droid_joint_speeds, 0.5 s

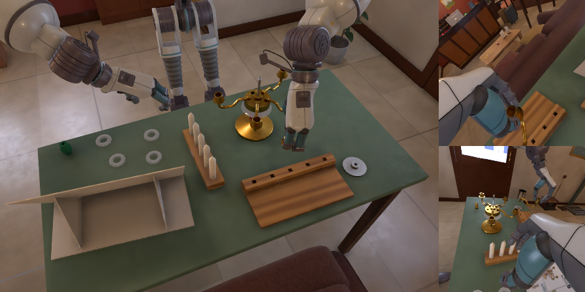R joints 124 66 -136 109 -44 40 136, 535 -264 261, -28 17 -94, 50 87 1, 64, tips 22 16 153, 33 100 155, 9 100 154. L joints 109 32 -116 90 68 -46 54, 796 71 253, -6 5 -100, -95 30 7, 17, tips 21 -35 153, 34 -73 154, 9 -72 154. Torso joints 550. Base. Camera 1267 -291 941, -58 20 -79, 32 95 0

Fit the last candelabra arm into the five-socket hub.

[0.00, 0.00, 0.00, 0.00, 0.00, 0.00, 0.00, 0.47, 0.000, 0.000, 0.000, 0.000, 0.000, 0.000, 0.000, 0.000, 0.000, 0.10, 0.29, 0.02, 0.28, 0.44, 0.18, -0.98, 0.98, 0.000, 0.000, 0.000, 0.000, 0.000, 0.000, 0.000, 0.000, 0.000, -0.001, 0.000, 0.000, 0.000]
